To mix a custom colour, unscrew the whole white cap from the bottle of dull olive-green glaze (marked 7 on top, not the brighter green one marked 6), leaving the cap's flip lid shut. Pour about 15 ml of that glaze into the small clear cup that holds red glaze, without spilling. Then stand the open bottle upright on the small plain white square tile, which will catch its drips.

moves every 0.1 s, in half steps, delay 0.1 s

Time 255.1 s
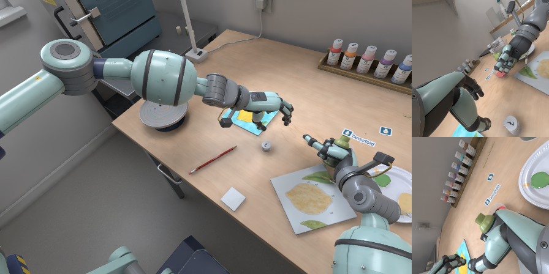C552 R551630339445508583568563539012t515508624i520534573m506534572r491530567e525612212 L528630358530595507406531487048t515485624i524422625m506422625r490460566e412562350

L519500525506484468500
L519500525505486471500
L517500522504488472500
L513500518505490476500
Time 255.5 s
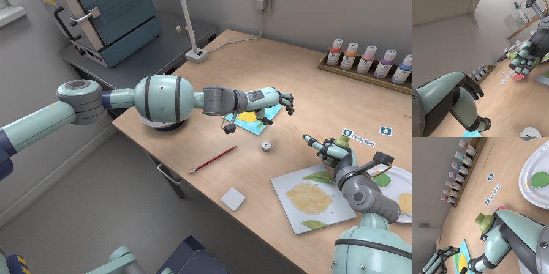C552 R552630339445508583568563539012t515508624i520534573m506534572r491530567e525611212 L533630365549586513416550479048t515485624i524422625m506422625r490460566e407582345

L510500513504490482500
L507498510504492485500
L504500505502496489500
L500500500501498494500
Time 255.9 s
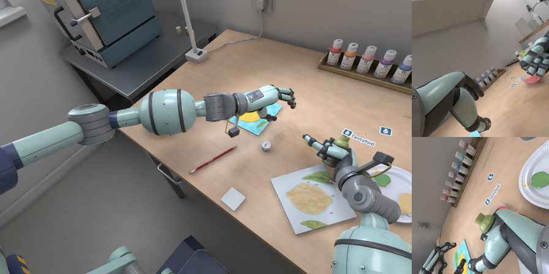C552 R552630339445508583568563539012t515508624i520534573m506534572r491530567e525612212 L535631368557580518423559476048t515485624i524422625m506422625r490460566e407593340

hold
hold
hold
hold
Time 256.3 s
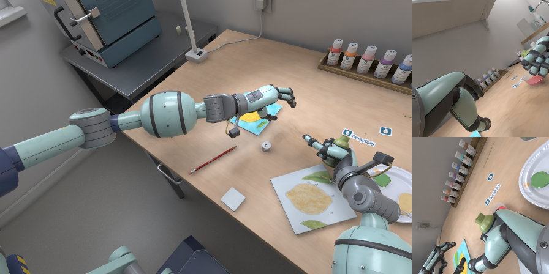C552 R551630339445508583568563539012t515508624i520534573m506534572r491530567e525611212 L535631368557580518424560476048t515485624i524422625m506422625r490460566e407594340

R496500495492500509500
R496504495483500518500
R496506495479500521500
R494504495479498519500
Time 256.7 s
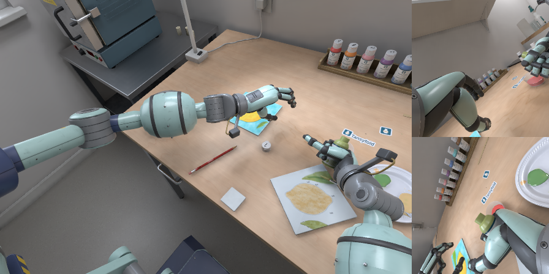C552 R551631338444510582561573532012t515508624i520534573m506534572r491530567e526610214 L535630368557580518424560476048t515485624i524422625m506422625r490460566e407594340

R494502495482498516500
R494500495484500515500
R494500495487500512500
R495498496492500509500
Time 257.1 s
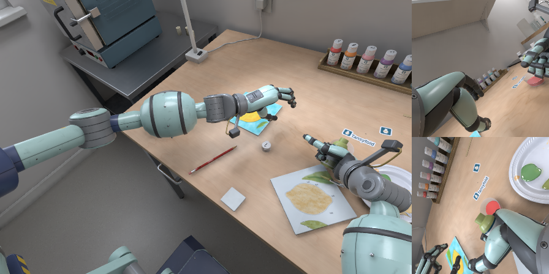C552 R550632338442513581552582523012t515508624i520534573m506534572r491530567e528607216 L535630368557580518424560476048t515485624i524422625m506422625r490460566e407594340

R498496497495500504500
hold
hold
R498498497500500500500
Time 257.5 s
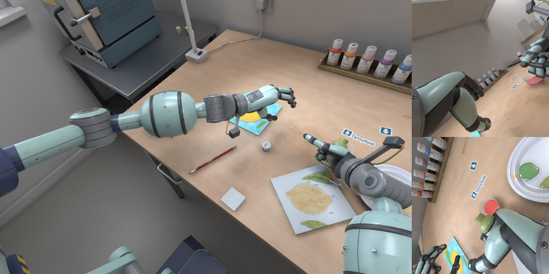C552 R550632338442514580550584522012t515508624i520534573m506534572r491530567e528606216 L535630368557580518424560476048t515485624i524422625m506422625r490460566e407594340

hold
hold
hold
hold
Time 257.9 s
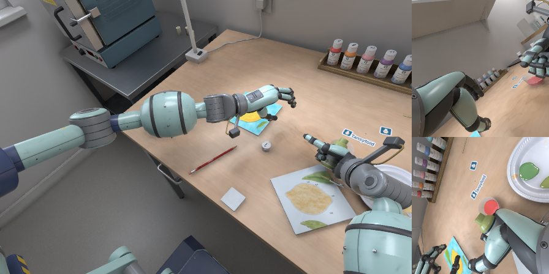C552 R551632338442514580550584522012t515508624i520534573m506534572r491530567e528606217 L535630368557580518424560476048t515485624i524422625m506422625r490460566e407594340

hold
hold
hold
R495496496495500504500
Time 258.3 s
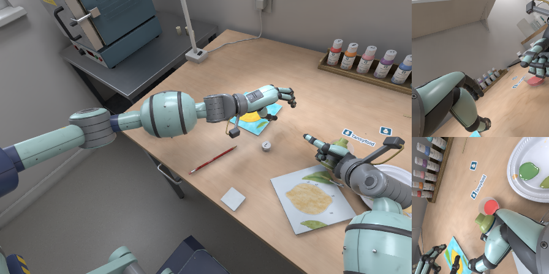C552 R551632338442514580550584522012t515508624i520534573m506534572r491530567e528606217 L535630368557580518424560476048t515485624i524422625m506422625r490460566e407594340

R495496496490500510500
R496496495488500511500
R496498495490500510500
R498498497492500506500
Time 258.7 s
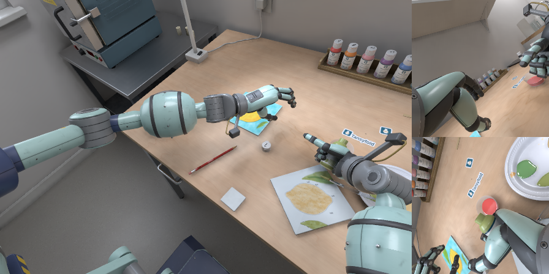C552 R550632337441515579544588516012t515508624i520534573m506534572r491530567e529604218 L535630368557580518424560476048t515485624i524422625m506422625r490460566e407594340

R496498498494500505500e503482530
hold
R499496496
R499496496500500500500
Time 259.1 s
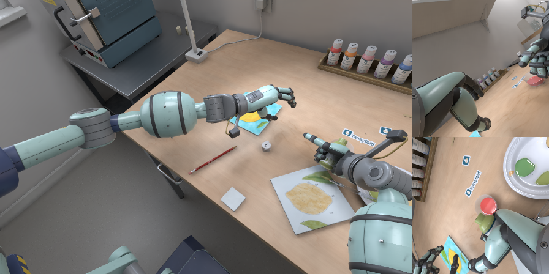C552 R550632337441516579542590513012t515508624i520534573m506534572r491530567e530603219 L535631368557580518424560476048t515485624i524422625m506422625r490460566e407594340

hold
hold
R496498498
hold
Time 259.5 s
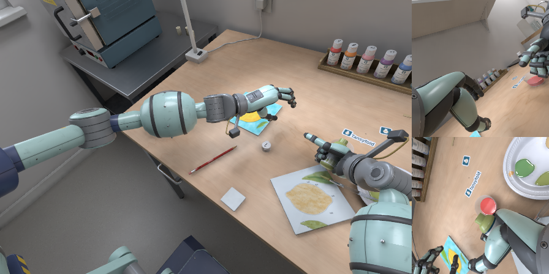C552 R550632337441516579542590513012t515508624i520534573m506534572r491530567e530603219 L535630368557580518424560476048t515485624i524422625m506422625r490460566e407594340

hold
hold
hold
hold
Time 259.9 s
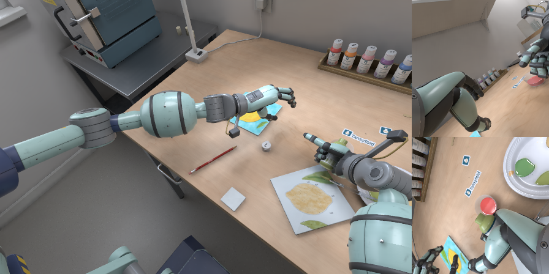C552 R550632337441516579542590513012t515508624i520534573m506534572r491530567e530603219 L535630368557580518424560476048t515485624i524422625m506422625r490460566e407594340

hold
hold
R499496498495500506500
R500496500490500510500
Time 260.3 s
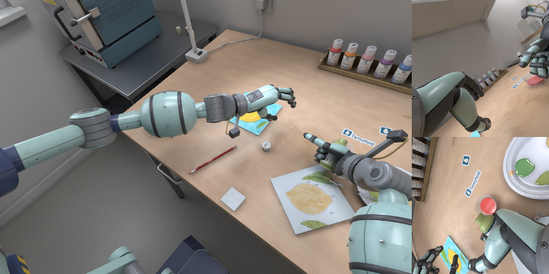C552 R550633337440516579540591512012t515508624i520534573m506534572r491530567e530603220 L535630368557580518424560476048t515485624i524422625m506422625r490460566e407594340

R501496502490500510500
R500498500490500507500
hold
hold
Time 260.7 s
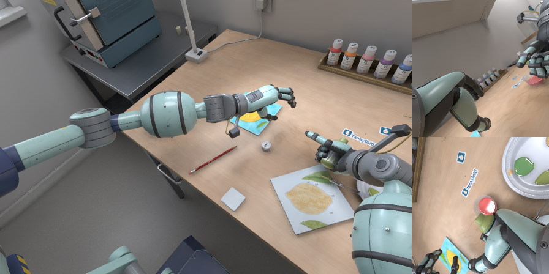C552 R551633338439518578535593506012t515508624i520534573m506534572r491530567e531601223 L535631368557580518424560476048t515485624i524422625m506422625r490460566e407594340

hold
hold
R498496497500500500500
hold
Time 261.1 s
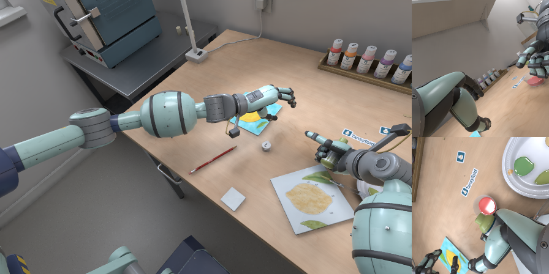C552 R551633338439518578535593506012t515508624i520534573m506534572r491530567e531600223 L535630368557580518424560476048t515485624i524422625m506422625r490460566e407594340

hold
hold
hold
R498496497
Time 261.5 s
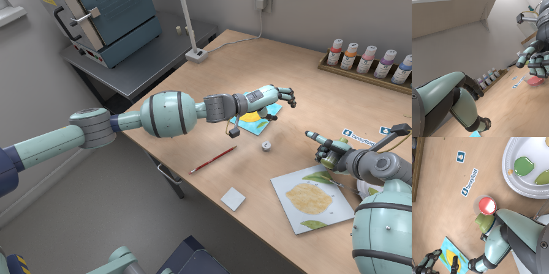C552 R551633338439518577535593506012t515508624i520534573m506534572r491530567e531600223 L535630368557580518424560476048t515485624i524422625m506422625r490460566e407594340

hold
hold
hold
hold
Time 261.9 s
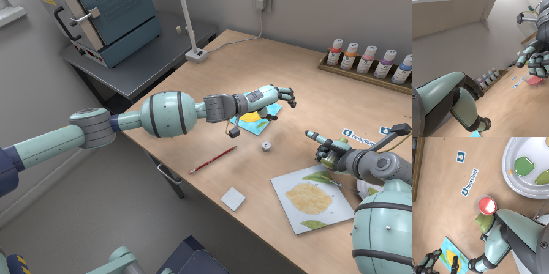C552 R551632338439518577535593506012t515508624i520534573m506534572r491530567e531600223 L535630368557580518424560476048t515485624i524422625m506422625r490460566e407594340

R496496495495500506500
R496496495490500510500
R496496495490500510500
R496498495492500506500
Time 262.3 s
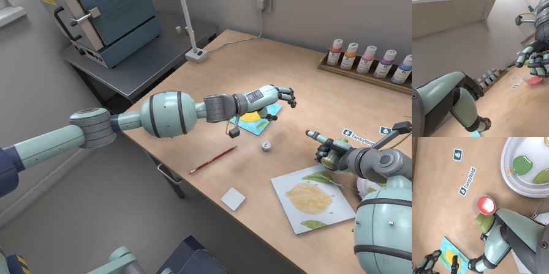C552 R550632338438518577530595501012t515508624i520534573m506534572r491530567e531599225 L535630368557580518424560476048t515485624i524422625m506422625r490460566e407594340

R496496495495500504500
hold
hold
hold
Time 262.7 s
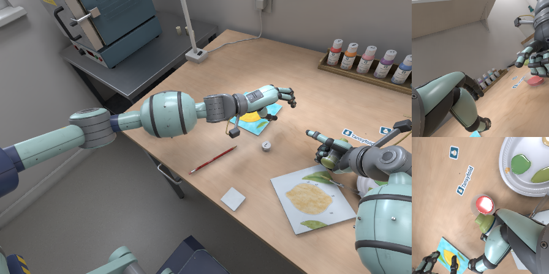C552 R550632337438519576528596499012t515508624i520534573m506534572r491530567e531598226 L535630368557580518424560476048t515485624i524422625m506422625r490460566e407594340

hold
hold
hold
hold
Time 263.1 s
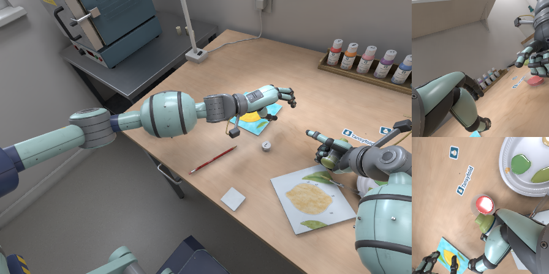C552 R550632337438519576528596499012t515508624i520534573m506534572r491530567e531598226 L535630368557580518424560476048t515485624i524422625m506422625r490460566e407594340

hold
R498496497494500505500
R498496497490500510500
R496494498493500508500
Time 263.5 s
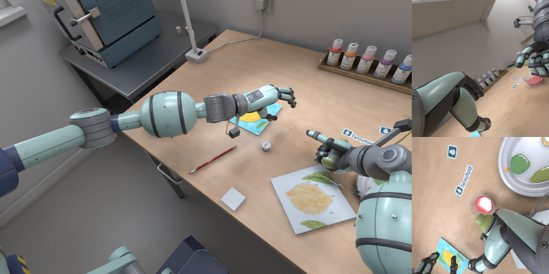C552 R551632337438519576526597496012t515508624i520534573m506534572r491530567e531597227 L535630368557580518424560476048t515485624i524422625m506422625r490460566e407594340

R495496496
hold
hold
hold
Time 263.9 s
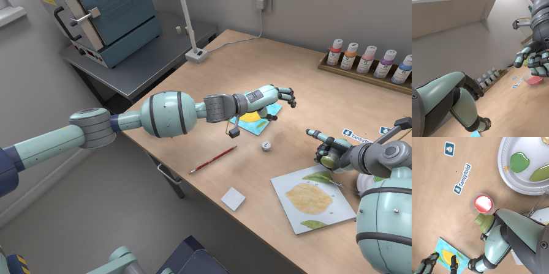C552 R550632337437519575523597495012t515508624i520534573m506534572r491530567e531596228 L535630368557580518424560476048t515485624i524422625m506422625r490460566e407594340

hold
hold
hold
hold
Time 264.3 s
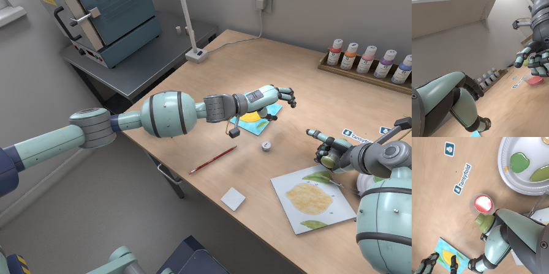C552 R550632337437519575523597495012t515508624i520534573m506534572r491530567e531596228 L535630368557580518424560476048t515485624i524422625m506422625r490460566e407594340

hold
hold
hold
R496496495494500505500
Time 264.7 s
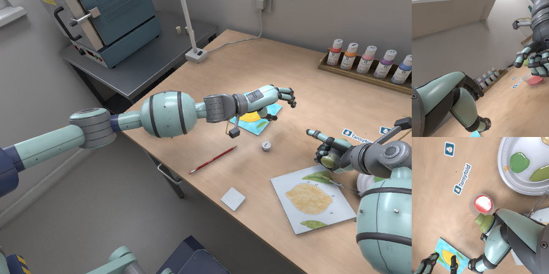C552 R550632337437519575523597495012t515508624i520534573m506534572r491530567e531596228 L535630368557580518424560476048t515485624i524422625m506422625r490460566e407594340

R496496495490500510500
R495494496492500509500
hold
hold
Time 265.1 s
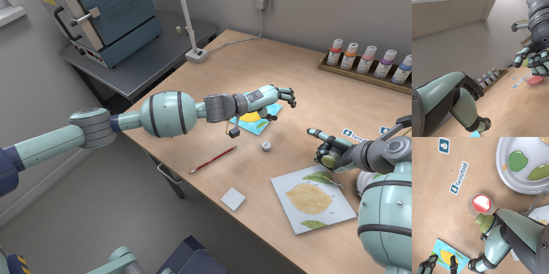C552 R550632337436520574518598489012t515508624i520534573m506534572r491530567e531594231 L535631368557580518424560476048t515485624i524422625m506422625r490460566e407594340

hold
R496496498495504504500
R497496500490506510500
hold
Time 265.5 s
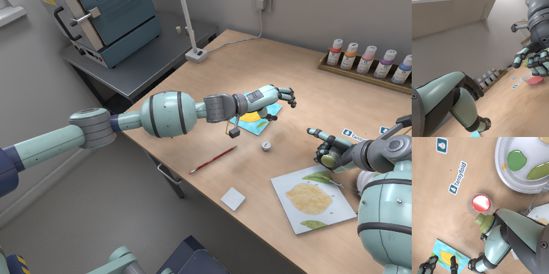C552 R550632338437520575516598487012t515508624i520534573m506534572r491530567e531594232 L535630368557580518424560476048t515485624i524422625m506422625r490460566e407594340

R495494496497502502500
hold
R496496495
hold
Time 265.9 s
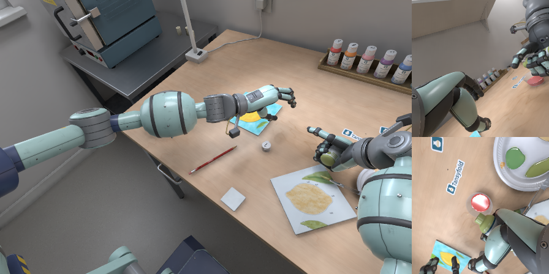C552 R550632338437521575513598484012t515508624i520534573m506534572r491530567e531592233 L535630368557580518424560476048t515485624i524422625m506422625r490460566e407594340

hold
hold
hold
hold
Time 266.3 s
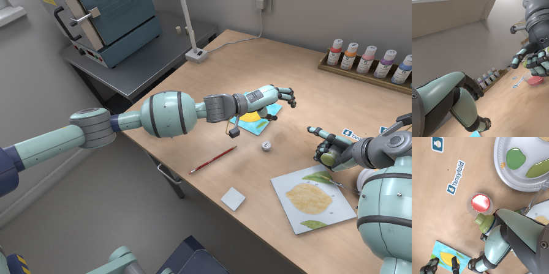C552 R550632338437521575513598484012t515508624i520534573m506534572r491530567e531592234 L535630368557580518424560476048t515485624i524422625m506422625r490460566e407594340

hold
hold
hold
hold
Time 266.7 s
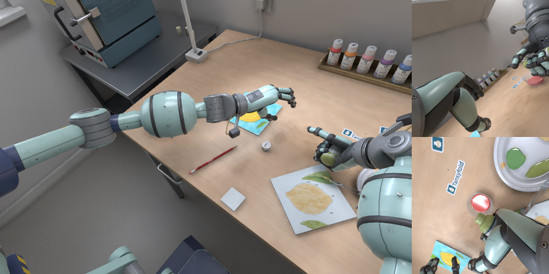C552 R550632338437521575513598484012t515508624i520534573m506534572r491530567e531592234 L535630368557580518424560476048t515485624i524422625m506422625r490460566e407594340

hold
hold
hold
hold
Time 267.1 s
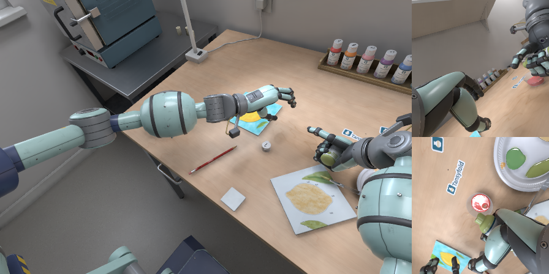C552 R550632338437521575513598484012t515508624i520534573m506534572r491530567e531592234 L535630368557580518424560476048t515485624i524422625m506422625r490460566e407594340

hold
hold
hold
hold
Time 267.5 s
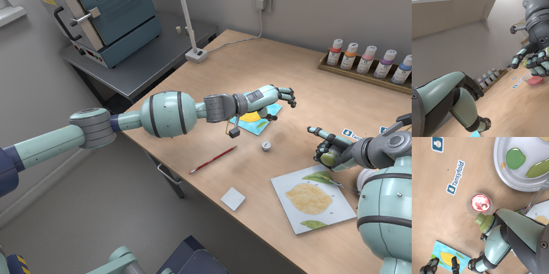C552 R550632338437521575513598484012t515508624i520534573m506534572r491530567e531592234 L535630368557580518424560476048t515485624i524422625m506422625r490460566e407594340

hold
hold
hold
hold
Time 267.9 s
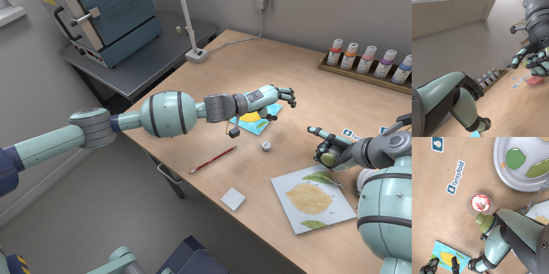C552 R550632338437521575513598484012t515508624i520534573m506534572r491530567e531592234 L535630368557580518424560476048t515485624i524422625m506422625r490460566e407594340

R496494498495508506500
R497492502490514510500
R496492501493512508500
hold
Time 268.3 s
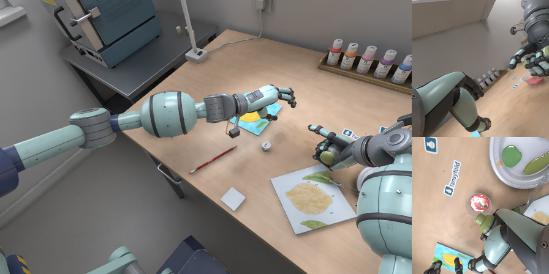C552 R551632339441521578507598479012t515508624i520534573m506534572r491530567e531592235 L535630368557580518424560476048t515485624i524422625m506422625r490460566e407594340

hold
hold
hold
hold
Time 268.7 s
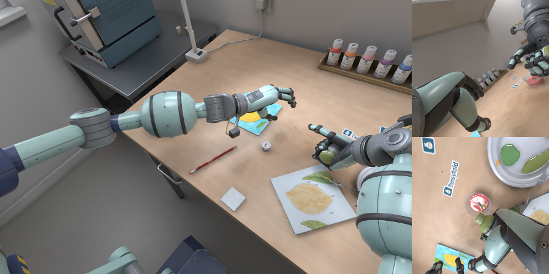C552 R551632339442521578507598479012t515508624i520534573m506534572r491530567e531592235 L535630368557580518424560476048t515485624i524422625m506422625r490460566e407594340

hold
hold
hold
hold
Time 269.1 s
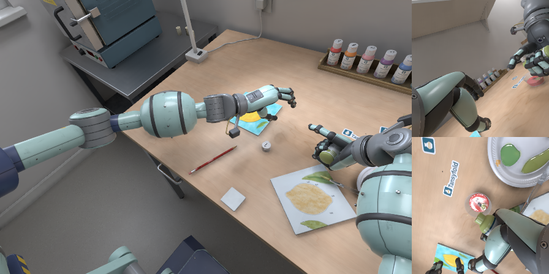C552 R551632339442521578507598479012t515508624i520534573m506534572r491530567e531592235 L535630368557580518424560476048t515485624i524422625m506422625r490460566e407594340

hold
hold
hold
hold
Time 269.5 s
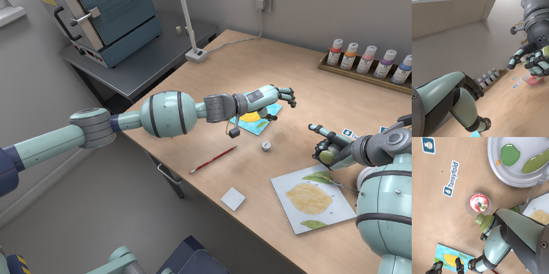C552 R551632339442521578507598479012t515508624i520534573m506534572r491530567e531592235 L535630368557580518424560476048t515485624i524422625m506422625r490460566e407594340

hold
hold
hold
hold
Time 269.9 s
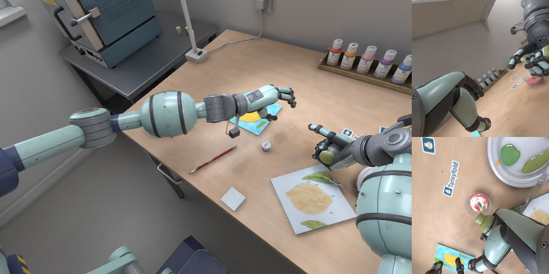C552 R551632339442521578507598479012t515508624i520534573m506534572r491530567e531592235 L535630368557580518424560476048t515485624i524422625m506422625r490460566e407594340

hold
hold
hold
hold
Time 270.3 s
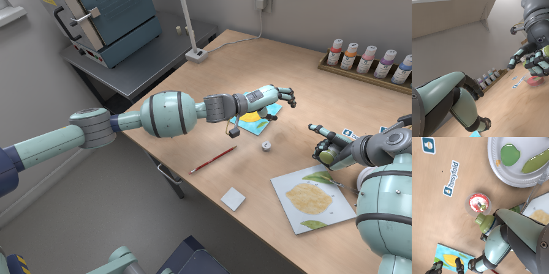C552 R551632339442521578507598479012t515508624i520534573m506534572r491530567e531592235 L535630368557580518424560476048t515485624i524422625m506422625r490460566e407594340

hold
hold
hold
hold
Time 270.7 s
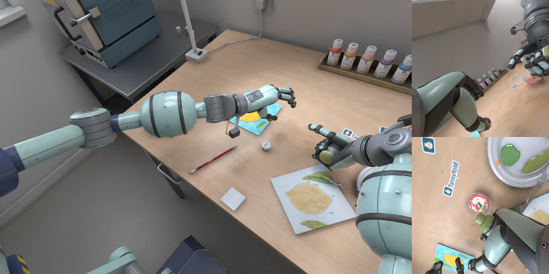C552 R551632339442521578507598479012t515508624i520534573m506534572r491530567e531592235 L535630368557580518424560476048t515485624i524422625m506422625r490460566e407594340

hold
hold
hold
hold
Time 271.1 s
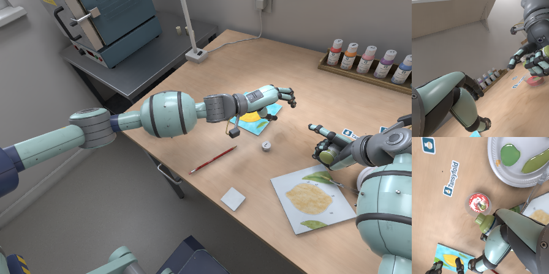C552 R551632339442521578507598479012t515508624i520534573m506534572r491530567e531592235 L535630368557580518424560476048t515485624i524422625m506422625r490460566e407594340

hold
hold
hold
hold
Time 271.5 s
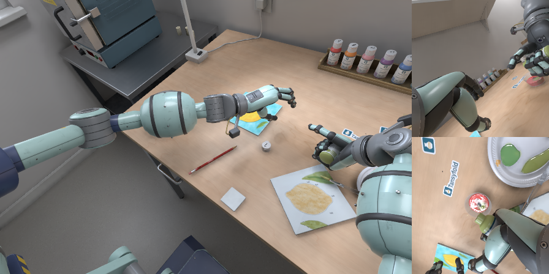C552 R551632339442521578507598479012t515508624i520534573m506534572r491530567e531592235 L535630368557580518424560476048t515485624i524422625m506422625r490460566e407594340

hold
hold
hold
hold
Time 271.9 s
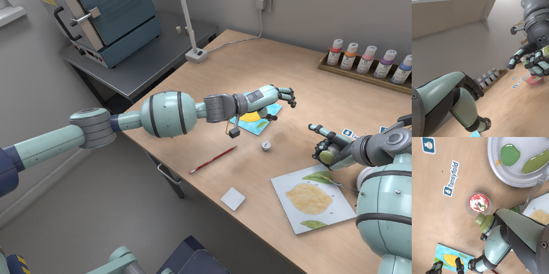C552 R551632339442521578507598479012t515508624i520534573m506534572r491530567e531592235 L535630368557580518424560476048t515485624i524422625m506422625r490460566e407594340

hold
hold
R496494498497504502500
R496494501495508506500
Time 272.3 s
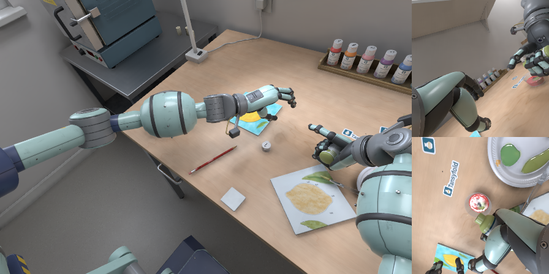C552 R551632339442521579506597478012t515508624i520534573m506534572r491530567e531592235 L535630368557580518424560476048t515485624i524422625m506422625r490460566e407594340

R494494499495508506500
hold
hold
hold
